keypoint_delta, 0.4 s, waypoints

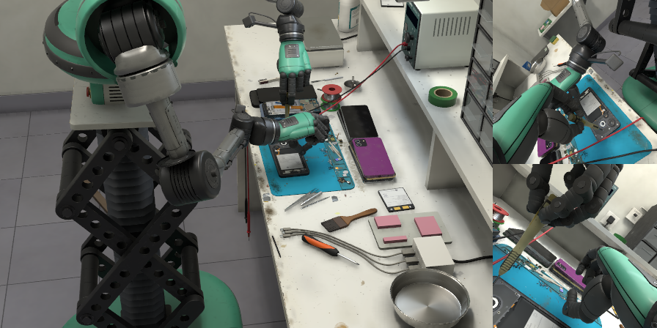R 163 1072 1591, 59 79 19, 75 -62 25, 16, tips 17 25 106, 17 68 107, 6 44 74, -10 41 66, -21 39 60. L 88 996 1675, 2 100 -6, -2 6 100, 5, tips 15 -36 124, 24 -56 125, 6 -58 125, -10 -42 57, -21 -41 52. Base. Camera 1888, -1 58 81, 100 1 0

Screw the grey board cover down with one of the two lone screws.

Rt500499501i500500500m500500500r500500500l500500500 L499502500501500495500500506t500492498i499504499m500503499r500500500l500500500 B500500500
